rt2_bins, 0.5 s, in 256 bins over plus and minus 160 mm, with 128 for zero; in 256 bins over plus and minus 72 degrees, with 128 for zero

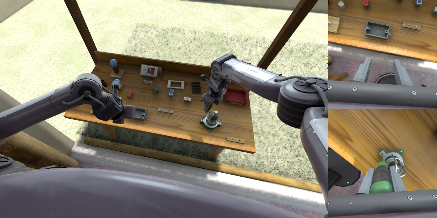R 599 -126 175, 0 0 -100, 76 -65 0, 29. L 420 239 274, 42 4 -91, 10 -99 0, 44. Base. Head 11 57. Camera 123 16 844, 53 11 -84, 20 -98 0

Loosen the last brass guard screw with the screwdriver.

0 128 128 128 128 128 234 255 128 128 128 128 128 128 153 128 128 128 128 128
